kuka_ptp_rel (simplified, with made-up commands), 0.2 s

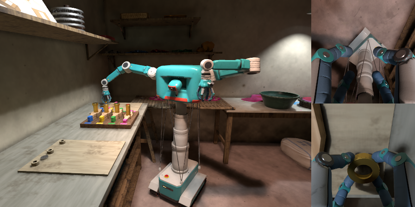R joints 29 104 -84 61 -41 54 -127, 199 -793 42, 1 1 -100, -26 -96 -1, 39, tips 0 -26 122, 27 0 122, 0 27 122, -26 0 122. L joints 78 90 -62 128 -73 91 55, 342 331 239, -1 0 -100, 100 -4 -1, 45, tips 0 29 124, 30 0 123, 0 -29 123, -30 0 123. Torso joints 473. Base. Camera 1441 699 499, -80 -55 -25, -56 83 -1

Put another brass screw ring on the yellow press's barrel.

R: PTP_REL {A1 3.46, A2 4.34, A3 2.84, A4 7.21, A5 -6.43, A6 2.13, A7 4.27}
R: GRIP(24.7)
R: SET_thumb({thumb_x 0.0, thumb_y 0.0, thumb_z 1.0})
R: SET_index({index_x 1.4, index_y 0.0, index_z 1.3})
R: SET_middle({middle_x 0.0, middle_y 1.5, middle_z 1.2})
L: PTP_REL {A1 0.04, A2 -0.09, A3 -0.01, A4 -0.03, A5 -0.01, A6 0.04, A7 0.06}
L: GRIP(45.0)
